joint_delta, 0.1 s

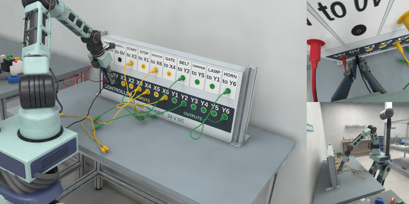R joints -48 44 -37 94 28 23 6, 660 192 134, 50 -3 -87, -6 -100 -1, 11. Torso joints 348. Base. Camera -715 -863 796, 79 46 -41, 52 -85 6

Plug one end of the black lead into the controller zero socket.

R507506503488501503499489 B500500500
